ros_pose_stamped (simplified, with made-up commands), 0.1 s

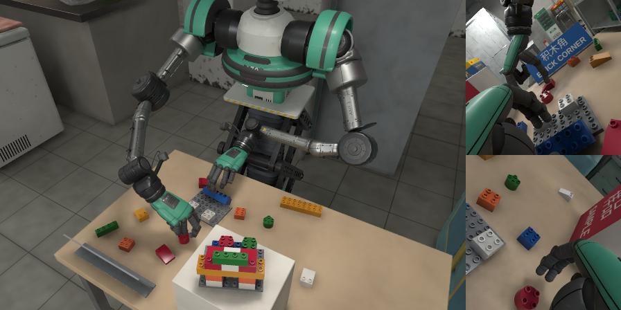R 544 -7 51, 0 0 -100, -12 99 0, 45, tips 15 17 125, 24 77 125, 6 76 125, -10 41 66, -22 39 60. L 354 -4 51, 45 -6 -89, -89 11 -45, 38, tips 15 -20 124, 24 -73 125, 6 -74 125, -10 -40 66, -21 -39 60. Base. Camera 1020 410 812, -68 -37 -63, -47 88 0
right_pose: {position: {x: 0.5440, y: -0.0066, z: 0.0514}, orientation: {x: 0.058, y: -0.998, z: -0.002, w: 0.002}}
right_gripper: {position: 0.0446}
right_thumb: {thumb_x: 0.0148, thumb_y: 0.0170, thumb_z: 0.1248}
right_index: {index_x: 0.0237, index_y: 0.0768, index_z: 0.1255}
right_middle: {middle_x: 0.0063, middle_y: 0.0764, middle_z: 0.1253}
right_ring: {ring_x: -0.0096, ring_y: 0.0406, ring_z: 0.0655}
right_little: {little_x: -0.0216, little_y: 0.0387, little_z: 0.0595}
left_pose: {position: {x: 0.3543, y: -0.0037, z: 0.0510}, orientation: {x: -0.643, y: 0.730, z: -0.176, w: 0.150}}
left_gripper: {position: 0.0381}
left_thumb: {thumb_x: 0.0151, thumb_y: -0.0204, thumb_z: 0.1242}
left_index: {index_x: 0.0236, index_y: -0.0734, index_z: 0.1251}
left_middle: {middle_x: 0.0064, middle_y: -0.0737, middle_z: 0.1254}
left_ring: {ring_x: -0.0097, ring_y: -0.0400, ring_z: 0.0663}
left_little: {little_x: -0.0213, little_y: -0.0390, little_z: 0.0597}
base: {forward: 0.0000, left: 0.0000, turn_left: 0.000}

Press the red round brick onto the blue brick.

right_pose: {position: {x: 0.5439, y: -0.0065, z: 0.0515}, orientation: {x: 0.058, y: -0.998, z: -0.002, w: 0.002}}
right_gripper: {position: 0.0450}
right_index: {index_x: 0.0242, index_y: 0.0768, index_z: 0.1255}
right_middle: {middle_x: 0.0063, middle_y: 0.0765, middle_z: 0.1257}
right_ring: {ring_x: -0.0096, ring_y: 0.0405, ring_z: 0.0652}
right_little: {little_x: -0.0214, little_y: 0.0388, little_z: 0.0590}
left_pose: {position: {x: 0.3475, y: -0.0023, z: 0.0462}, orientation: {x: -0.631, y: 0.714, z: -0.231, w: 0.197}}
left_gripper: {position: 0.0380}
left_thumb: {thumb_x: 0.0151, thumb_y: -0.0207, thumb_z: 0.1244}
left_index: {index_x: 0.0238, index_y: -0.0742, index_z: 0.1252}
left_middle: {middle_x: 0.0064, middle_y: -0.0732, middle_z: 0.1255}
left_ring: {ring_x: -0.0098, ring_y: -0.0400, ring_z: 0.0667}
left_little: {little_x: -0.0215, little_y: -0.0389, little_z: 0.0593}
base: {forward: 0.0001, left: 0.0000, turn_left: 0.000}
